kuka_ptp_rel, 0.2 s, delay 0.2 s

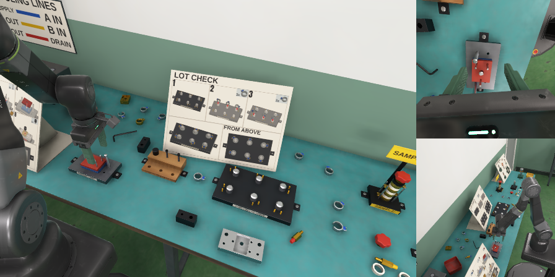R joints -26 30 116 0 33 105, 386 85 109, 0 0 -100, -98 -18 0, 68. Torso joints 482. Base. Camera -40 -415 716, 70 23 -68, 36 -93 5

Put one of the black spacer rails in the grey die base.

PTP_REL {A1 9.05, A2 -0.71, A3 1.47, A4 -0.31, A5 -0.51, A6 -21.43}
GRIP(71.9)
